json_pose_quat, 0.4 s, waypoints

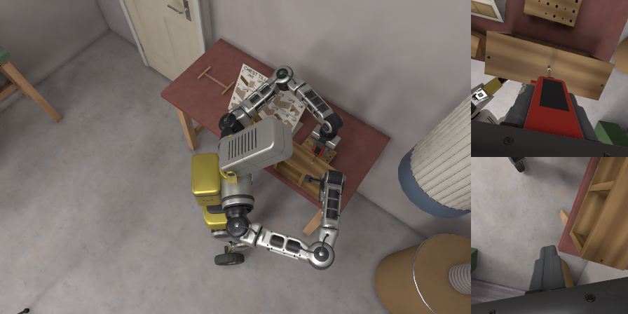R 415 -77 281, 0 0 -100, 22 98 0, 0. L 436 126 343, 0 0 -100, 73 -68 0, 42. Base. Camera 34 -481 1580, 2 43 -90, 100 -7 -2
{"right": {"position": [0.415, -0.077, 0.281], "rotation": [0.001, -0.112, -0.994, 0.002], "gripper": 0.000}, "left": {"position": [0.436, 0.126, 0.343], "rotation": [0.001, -0.916, -0.401, 0.000], "gripper": 0.042}, "base": [0.000, 0.000, 0.000]}

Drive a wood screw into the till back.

{"right": {"position": [0.415, -0.078, 0.281]}, "left": {"position": [0.436, 0.126, 0.341], "gripper": 0.032}}
